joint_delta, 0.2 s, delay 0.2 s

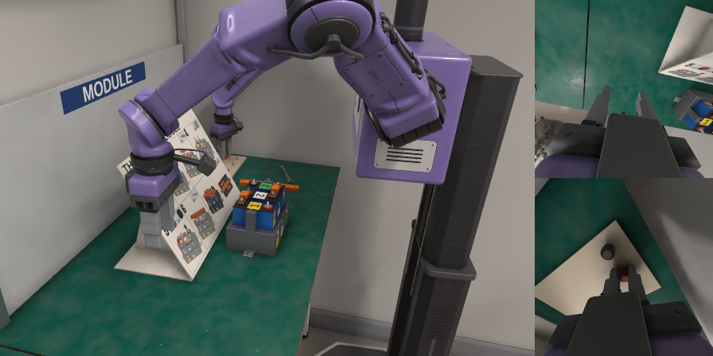R joints 102 39 19 63 -25 -52 39, 550 -463 825, 0 0 -100, -50 -87 0, 18. L joints 149 43 11 110 -39 -63 43, 467 337 1013, 0 0 -100, -3 -100 0, 46. Torso joints 821. Base. Camera 195 943 1435, 12 -89 -44, -99 -15 3

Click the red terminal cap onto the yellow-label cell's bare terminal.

R489554594517389457569482 L502500500500502498500500 T499 B500500500
